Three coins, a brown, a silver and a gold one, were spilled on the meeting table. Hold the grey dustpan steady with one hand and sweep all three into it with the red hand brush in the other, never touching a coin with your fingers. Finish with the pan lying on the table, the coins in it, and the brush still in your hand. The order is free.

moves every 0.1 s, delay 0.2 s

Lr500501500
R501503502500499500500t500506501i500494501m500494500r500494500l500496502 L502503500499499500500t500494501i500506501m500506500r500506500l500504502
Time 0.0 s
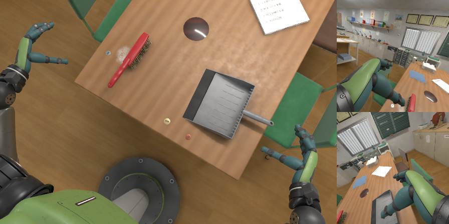C578 R579684274456555571586502552096t515488623i521606624m504606625r487607622l472604602e552712166 L413685348572552546534531411096t515512623i521394624m504394625r487393622l472396602e369717235

R502508504500498500500t500511501i500489501m500488500r500488500l500491504 L505508500499497500500t500489501i500511501m500512500r500512500l500509504
R504517509500495499500t500511501i500488501m500488500r500488500 L511515499497494499500t500488501i500512501m500512500r500512500
R505526513499492499500t500512500i500488500m500488500r500488500 L517523499496491498500t500487500i500512500m500512500r500512500e528512490
R508534518499490499500t500503500i500499500m500499500r500494500l501495503 L522530499494489498500t500498500i500501500m500501500r500506500l501505503e528509487
R509539521499489498500t500513500i500495500m500497500r500495500l501494503 L525536498493487498500t500487500i500506500m500504500r500506500l501507503e531509486
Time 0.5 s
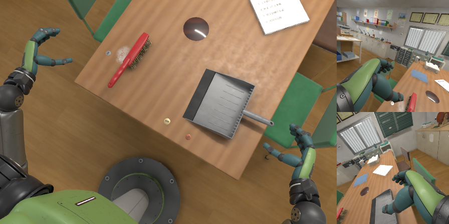C578 R580690276452555568583501556080t515499624i521593626m504594625r488594622l472596606e551712166 L416690348570552549540528413079t515500624i521407626m504406625r488406622l472404606e375719234

R510542522499488498500t500503500i500498500m500497500r500498500l500493503 L528538498493485498500t500497500i500502500m500503500r500502500l500507503e535508486
R509543522499488498500t500504500i500496500m500495500r500497500l500495501 L528538499493485499500t500496500i500504500m500505500r500503500l500504501e536507488
R509543522499488498500i500497500m500495500 L527538499493485499500t500497500m500501500e535506491
R510543522499488498500t501514499i500494500m500497500r500498500 L527539499492485498500t501482499i500509500m500504500e532504494
R510542522499488498500t499500500i500499500 L527540498492485498500t500501500i500502500m500502500e528503498
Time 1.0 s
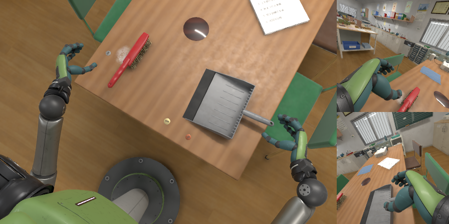C578 R584712287440558555568501573065t515508624i521587626m504588625r488587622l472587609e553712173 L431710348558557559562515423064t515491625i521413626m504412625r488413622l472412609e392724227

R509542523499488498500t500497500 L527539499492485499500m500502500e524503504
R508540522499489498500 L526536499493486499500e518503509
R508536519499491498500t500497500 L523532500494488499500e512503512
R506528513499493498500 L517524500495491499500e508503512
R505520510499495498500 L512517500496494499500e506502509
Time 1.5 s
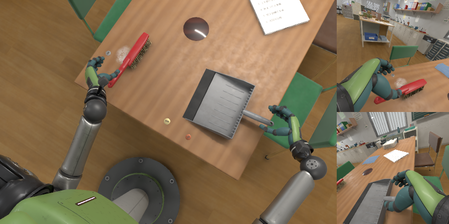C578 R588734298431560540550500587062t515509624i521585626m504586625r488586622l472588609e557709192 L445730348543563564581504442061t515491625i521415626m504414625r488414622l472412609e407726227

R503510505499497499500 L506509500498496499500e503501505
R500504501500499499500
R500501500
hold
L500500500
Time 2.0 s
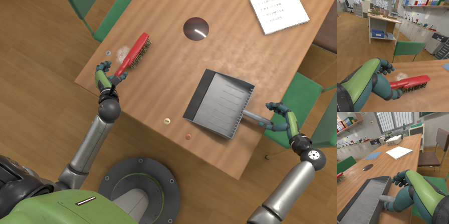C578 R590741302429562534543500590062t515508625i521585626m504586625r488586622l472588609e558705202 L449736348538566565586500449062t515492625i521415626m504414625r488414622l472412609e410727231

hold
R500501499t500503500i500498500m500497500r500497500l500496500 L500501500t500497500i500503500m500503500r500503500l500504500
R497505500t500505500i500496500m500495500r500495500l500494500 L502504503t500496500i500504500m500505500r500505500l500506500e496501505
R493510500i500496500m500495500r500495500l500494500 L504509507t500496500i500504500m500505500r500505500e493502512
R489516501t500504500i500496500m500495500r500495500l500495500 L506514510t500496500i500505500m500505500r500505500l500505500e489502517
R489519502t500504500i500495500m500495500r500495500l500494500 L507518510t500496500i500505500m500505500r500505500l500505500e487501519
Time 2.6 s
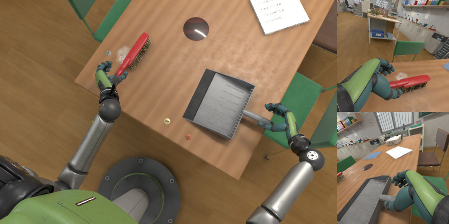C578 R589743302429562535544500590056t515512625i521583626m504582625r488582622l472582609e558705201 L450738348539566565586500449056t515489625i521418626m504418625r488417622l473417609e409727232

R489521503t500504500i500495500m500495500r500495500l500494500 L506520509t500496500i500505500m500505500r500505500l500505500e486501520
R491518504t500504500i500495500m500495500r500495500l500494500 L505518507t500496500i500506500m500505500r500505500l500505500e486500518
R494514503t500504500i500494500m500495500r500495500l500495500 L503513505t500496500i500506500m500505500r500505500l500505500e488500514
R496510503t500504500i500494500m500495500r500495500l500495500 L501508503t500496500i500506500m500505500r500505500l500505500e492499510
Rt500505500i500494500m500495500r500495500l500495500 L501503501t500495500i500506500m500505500r500505500l500505500
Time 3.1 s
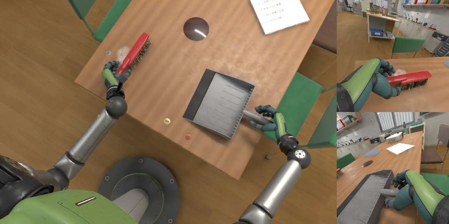C578 R583753303429562534544500590043t515517625i521576626m504574625r488575622l472573609e554708203 L453747353538565565586500449042t515483625i521426626m504426625r488425622l472425609e403728241

Rt500505500i500494500m500495500r500495500l500495500 L501501501500501500500t500495500i500506500m500505500r500505500l500505500
Rt500505500i500494500m500495500r500495500l500495500 Lt500495500i500502500m500505500r500505500l500505500
Rt500505500i500494500m500495500r500495500l500495500 L500501500t500495500m500505500r500505500l500505500
Rt500505500i500494500m500495500r500495500l500495500 Lt500495500m500505500r500505500l500505500
Rt500505500i500494500m500495500r500495500l500495500 Lt500494500m500506500r500505500l500505500
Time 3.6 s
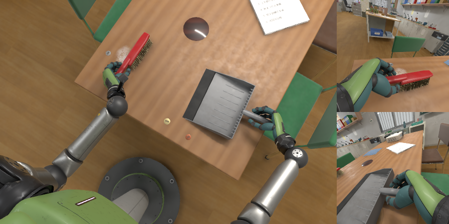C578 R583754303429562535544500590027t515524625i521566626m504566625r488567622l472566609e553708204 L453748354539566565586500449028t515476625i521433626m504434625r488433622l472433609e401727244

Rt500505500i500493500m500495500r500495500l500495500 Lt499494500m500500499r500505500l500505500
Rt500501500i500498500m500494500r500495500l500495500 Lt499495500r500505500l500505500
Rt500510498i500493498m500498499r500493500 Lt500492498i500506499m500504499l500502500
Rt502526491i499486495m500495497 Lt502478492i500514496m500511497
Rt504540482i499480491m500492495 Lt504466484i499521493m500515495
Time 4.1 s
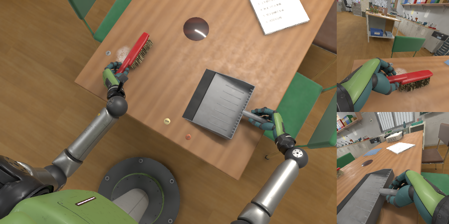C578 R583754303429562535544500590019t515527625i521561626m504560626r488559622l472558609e553708204 L453748354539566565586500449021t515469625i521433626m504435625r488440622l472440609e400727244

Rt505541480i499477490m500490495 Lt505463481i499521492m501515494r500502499
Ri498475489m501487495r500498500l501498500 Lr501511495l504510496
Rm501486494 Lt504465482r502515493l505512495
Lr501512494l505512495
Rt504538481i495474488 Lr501509496l505511494
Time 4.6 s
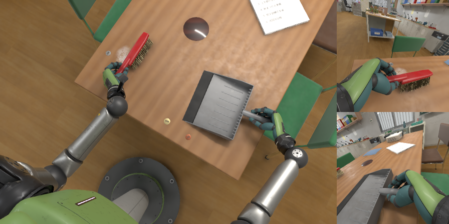C578 R583754303429562535544500590015t516531624i524561626m504562626r488554622l472556609e553708204 L453748354539566565586500449016t516466624i521435626m505437626r488444621l474446607e400727244

Lt502465482r501507497l505511493
Lt500465482m500513494r501503498l505510493
R500500500 Lm500512495r500501499l505510492
Lt498466483r499500500l506509492
hold
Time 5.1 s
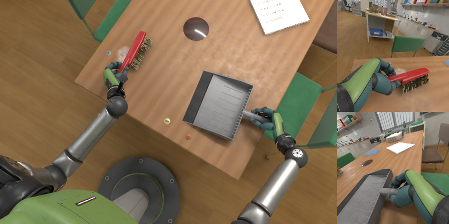C578 R583754303429562534544500590015t515531624i522561626m504562626r488553622l473555609e553708204 L454748354539565565586500448015t519467624i521435625m505439625r488448619l477458601e400727244

Ll505507493
Lr500503499l506509491
L500500500
Ll506508492
R500500500499500499500 L500498500r501502499l506506494
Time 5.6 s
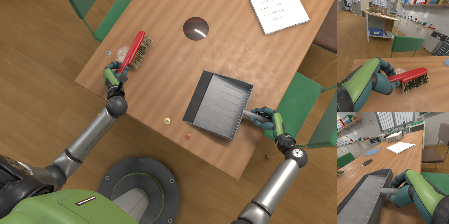C578 R583754303429562535544500590015t515531624i522561626m504562626r488553622l473555609e553708204 L453748354539565565586500448015t520468624i521435625m505440625r487449619l478462598e400727244

R499500500498500496500 L500492500r501505497e494499508
R499499500496500492500 L500486500e487498516
R499499500495500490500 L500483500e485497519
R499500501495500490500t506538482i498473488m500485493r500499499l500498499 L501483500e487497518
R499500500497500494500 L500489500500500500500e493498511
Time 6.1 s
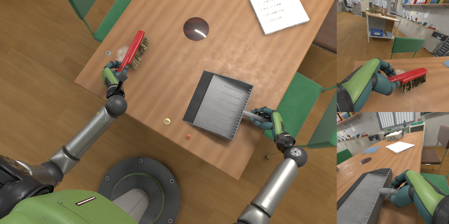C578 R583754303434568532544500590015t515531624i522561626m504562626r487554622l473555609e553709202 L453744354539566565586500449015t519468624i521435625m505440625r487452618l478463597e398727247

hold
Rr501496498l502499500
Lr501503498
L497499500501500500500
L487499498503501503500
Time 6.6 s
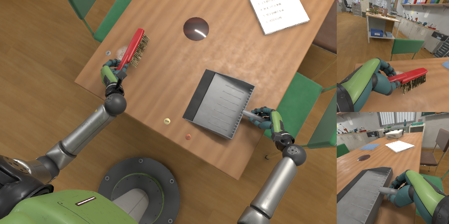C578 R583754303439573530543500590015t515531624i519561626m503562626r487555623l472554609e554709200 L453741354539566564586500449015t519468624i521435625m505440625r487452617l478463597e394726252

L474499496504502507500
L460500494506502511500
L452500493508502514500e454485488
L448500492509503514500e451481488
L448502493508503514500e453478486
